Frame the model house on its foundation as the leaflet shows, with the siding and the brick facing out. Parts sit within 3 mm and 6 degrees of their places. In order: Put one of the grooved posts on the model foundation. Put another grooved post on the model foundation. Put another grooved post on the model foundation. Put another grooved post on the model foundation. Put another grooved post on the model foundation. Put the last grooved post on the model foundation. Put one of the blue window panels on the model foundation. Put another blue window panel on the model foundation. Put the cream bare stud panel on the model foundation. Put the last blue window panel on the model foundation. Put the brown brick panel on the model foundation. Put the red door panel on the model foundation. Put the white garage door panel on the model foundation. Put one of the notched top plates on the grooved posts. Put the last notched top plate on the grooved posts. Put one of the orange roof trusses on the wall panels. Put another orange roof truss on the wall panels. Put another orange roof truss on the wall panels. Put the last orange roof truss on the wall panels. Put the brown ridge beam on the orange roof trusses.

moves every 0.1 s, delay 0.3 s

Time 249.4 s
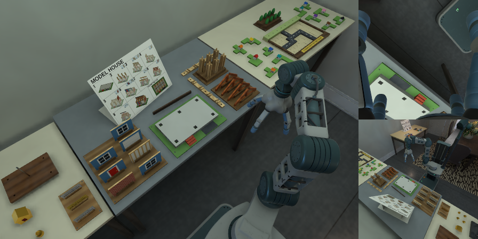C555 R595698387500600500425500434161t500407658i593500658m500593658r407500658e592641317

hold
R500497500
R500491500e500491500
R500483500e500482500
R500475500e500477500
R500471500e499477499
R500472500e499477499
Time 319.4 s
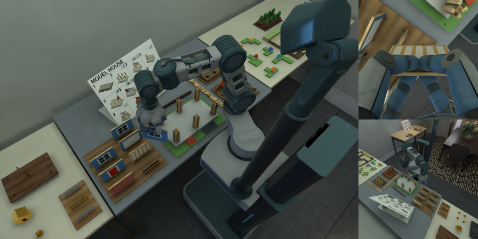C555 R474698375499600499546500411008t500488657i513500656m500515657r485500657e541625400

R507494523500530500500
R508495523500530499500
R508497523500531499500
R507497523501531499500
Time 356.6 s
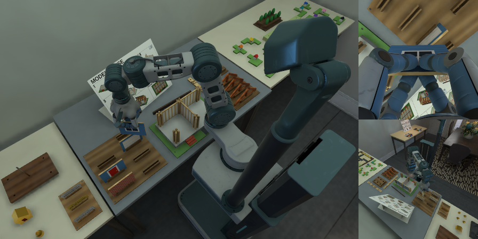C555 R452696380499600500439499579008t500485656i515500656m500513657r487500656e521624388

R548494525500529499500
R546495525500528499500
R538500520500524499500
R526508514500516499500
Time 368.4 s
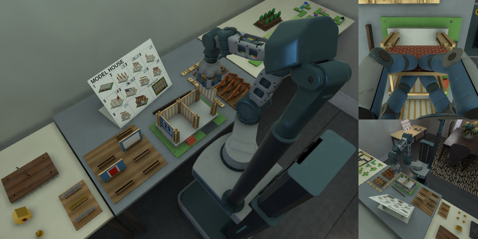C555 R536706441502600501492501400009t500486656i514500656m500514656r486500656e583620391

R500527500i484498491m502485491r513498493
R500517500i484498491m502485491r513498493
R500508500i484498491m502485492r513498493
Ri484498491m502485492r513498493
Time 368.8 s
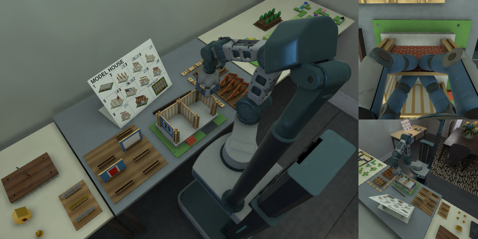C555 R536721441502600501492501400009t500486656i514500656m500514656r486500656e578620396

Ri484498491m502485491r513498493
Ri484498491m502485491r513498493
Ri484498491m502485491r513498493
Rt500505498i492499496m501492496r507499497
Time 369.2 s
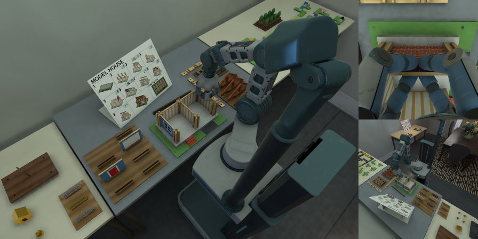C555 R536726441502600501492501400009t500486656i514500656m500514656r486500656e576620398

R500499500t500501500i501500500m500500501r501500500
Rt500498500i502500500m500502500r498500500
Rt500496500i504500500m500504500r496500500
Rt500495499i504500499m500504499r495500499
Ri503500500
Rt500498500i503500500m500503500r497500500
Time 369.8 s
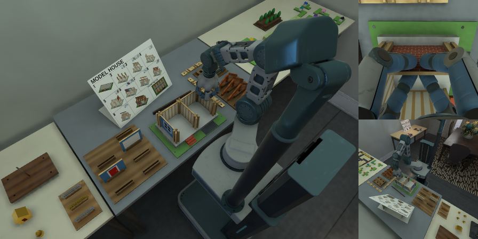C555 R536726441502600501492501400013t500484656i516500657m500516657r485500656e576620398

R500498500t500498501i503500501m500503501r497500501
R500488500i503500501m500503501e508500497
R498477498500501500500t500498501m500503501r497500501e512500493
R489471489500505500500r498500501
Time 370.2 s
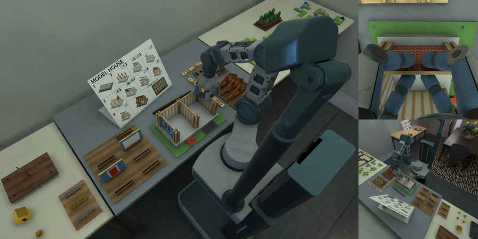C555 R536726441502600501492501400020t500480656i519500656m500519656r481500656e576620398

R476472480500509500500
R465483471499513500500
R461495466499516500500i501500500
R459501464500517500500
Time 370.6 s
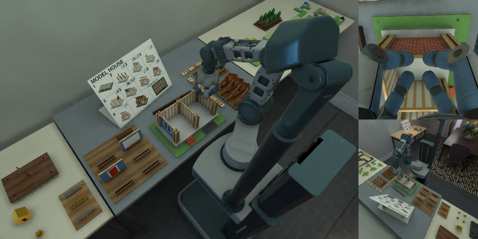C555 R533716438502600501488502401026t500478657i522500657m500522657r478500657e580620395

R457502463500517501500
R457502463499517501500
R458502464499517501500
R458501464500517501500
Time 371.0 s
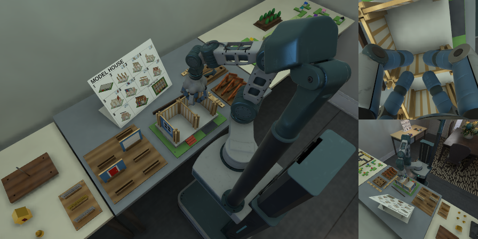C555 R516714424502600502466502406026t500478657i523500657m500523657r477500657e577620395

R458501464500517501500
R459502464499517500500
R459502464499517500500
R458501464500517501500
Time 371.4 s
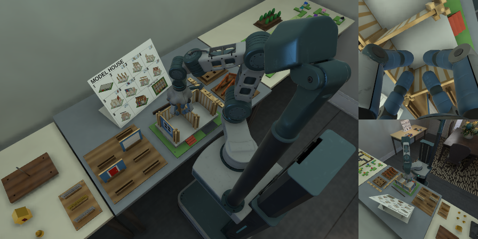C555 R499714408501600501444502417026t500478657i523500657m500523657r477500657e565620398

R458501464500517501500
R458501464500517501500
R458501464500517501500
R459501463500517501500
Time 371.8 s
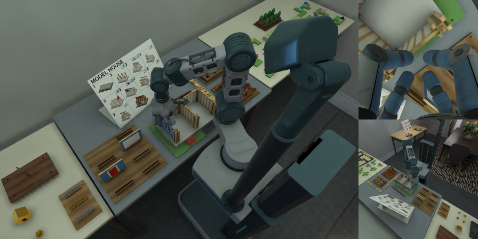C555 R481715393501600501425502434026t500478657i523500657m500523657r477500657e548620396

R459502464499517501500
R458502464499517501500
R458502464500518501500e461511482
R459501464500517501500
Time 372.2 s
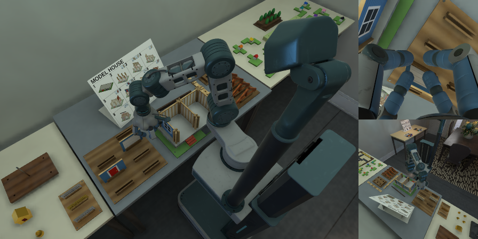C555 R464716378502600501411502455026t500478657i523500657m500523657r477500657e531622391

R459501464500517501500
R458501464500517502500
R459503464500517501500
R462508467500516501500
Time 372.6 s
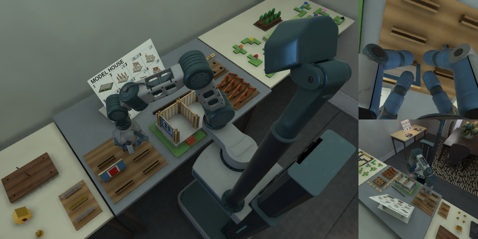C555 R447716363501600500402501478026t500478657i523500657m500523657r477500657e513626382

R466516471500514501500
R477524481500509502500
R489528491500504501500
R498525499
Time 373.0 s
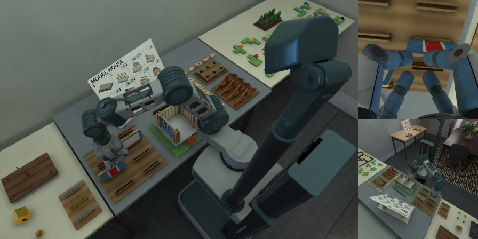C555 R430719348501600500400501502026t500478657i523500657m500523657r477500657e497632371

R500520501
R501511501
hold
hold
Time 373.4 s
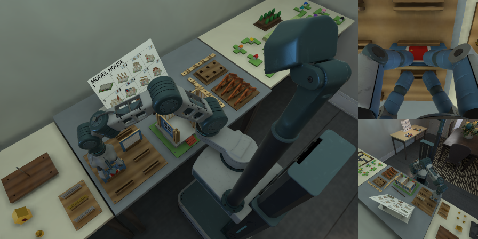C555 R425729344501600501400501508026t500478657i523500657m500523657r477500657e489638366

R500500500
hold
Rt500504500i496500500m500495500r505500500
R500501500500501501500
Rt500504500i496500500m500495500r505500500
Rt500504500i496500500m500495500r505500500
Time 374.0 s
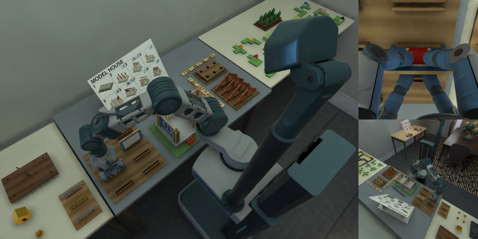C555 R426731344500600500400500508026t500478657i523500657m500523657r477500657e488639366

Rt500504500i496500500m500495500r505500500
Rt500504500i496500500m500495500r505500500
Rt500499500i495500500m500499500r501500500
Rt500503498i496500498m500495497r505500497
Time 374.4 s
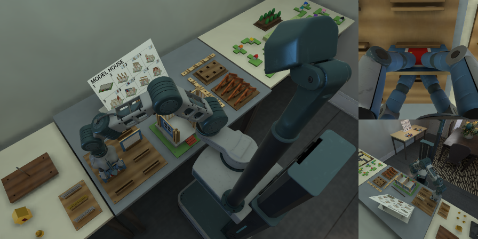C555 R426731344500600500400500509016t500482657i519500657m500517658r483500657e489639366

Rt500507496i490500494m500488493r512500493
Rt500512494i484500490m500482489r518500489
Ri484500490
R501498500i485500491r516500491
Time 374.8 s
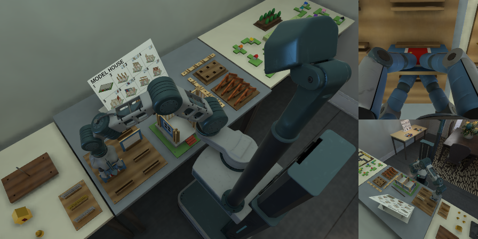C555 R425731344500600500400500509012t500484657i516500658m500515658r485500657e489639366

R501487500i485500492m500484491
R502475502
R510465507
R521462513
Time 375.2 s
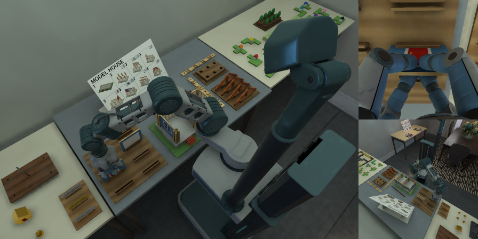C555 R426731344500600500400500509009t500485656i515500656m500513656r487500656e489638366

R534467521
R542475525
R545480528
R545480528
